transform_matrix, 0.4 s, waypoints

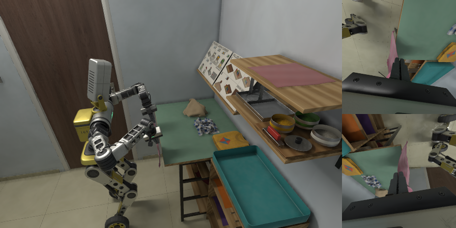R 393 -227 1015, 23 34 -91, -97 0 -25, 2. L 393 9 1015, 23 -28 -93, 97 0 24, 1. Base. Camera 359 -1208 1826, 12 84 -53, 99 -17 -5
right matrix: 0.081 -0.969 0.234 0.393 -0.941 0.003 0.339 -0.227 -0.329 -0.248 -0.911 1.015; gripper: 0.002
left matrix: 0.072 0.970 0.233 0.393 0.960 -0.005 -0.279 0.009 -0.269 0.244 -0.932 1.015; gripper: 0.001
base: 0.000 0.000 0.000

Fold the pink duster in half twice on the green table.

right matrix: 0.081 -0.969 0.233 0.393 -0.941 0.003 0.339 -0.227 -0.329 -0.247 -0.911 1.015; gripper: 0.001
left matrix: 0.072 0.970 0.233 0.393 0.960 -0.004 -0.279 0.009 -0.269 0.243 -0.932 1.015
